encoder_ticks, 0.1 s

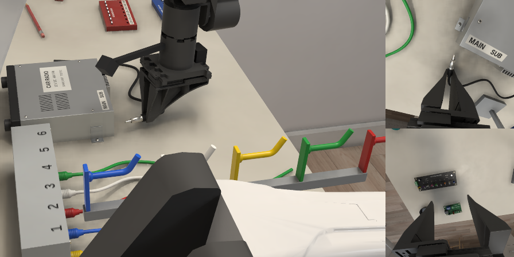R joints 0 27 72 83 89 0, 398 -297 917, -4 1 -100, 0 100 1, 75. L joints -14 24 97 62 90 0, 363 375 827, -5 -1 -100, -24 97 1, 12. Camera 161 -499 1415, 25 79 -56, 96 -27 6
2051,2359,2866,2996,3066,2051,75,1891,2326,3151,2749,3075,2049,12

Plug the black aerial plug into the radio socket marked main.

2051,2359,2866,2996,3066,2051,75,1901,2316,3171,2739,3079,1947,2
